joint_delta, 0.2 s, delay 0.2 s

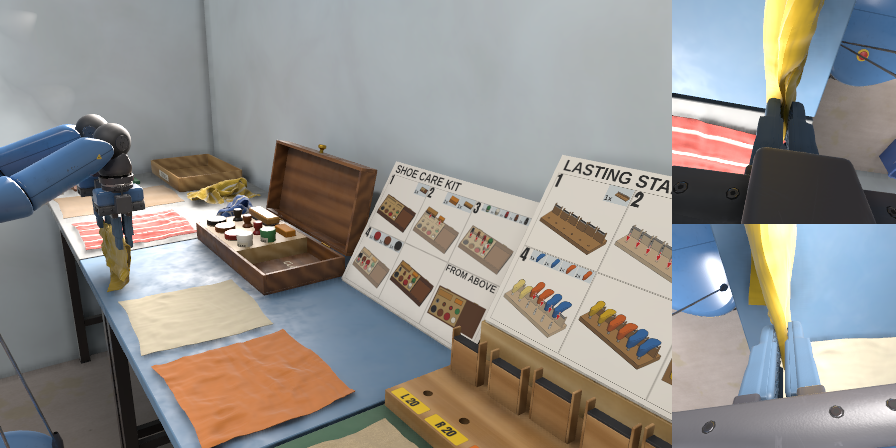R joints -20 0 109 0 -110 110, 408 -97 112, -1 0 -100, 100 -1 -1, 10. L joints -20 0 109 1 -109 -70, 408 92 109, -1 -1 -100, -100 1 1, 8. Torso joints 722. Base. Camera 134 -1362 548, 52 79 -31, 83 -55 0

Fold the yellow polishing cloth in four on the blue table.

R506500448500552494496 L505502450500548495499 B500500500
